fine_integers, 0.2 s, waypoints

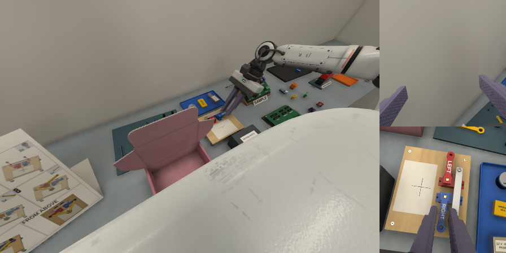R 398 -392 69, 1 43 -91, 100 -2 0, 21. L 407 295 513, 77 -58 -28, -63 -77 -13, 128. Base. Head -30 54. Camera 133 -37 510, 50 -30 -81, -51 -86 0
39838,-39207,6891,-19984,-19608,-4455,2061,40651,29538,51336,21252,-8756,16682,12800,0,0,0,-5302,9466

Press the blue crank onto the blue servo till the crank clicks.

39888,-39121,8491,-20076,-19539,-4461,2061,40651,29538,51336,21252,-8756,16683,12800,2,-5,-5,-5301,9464
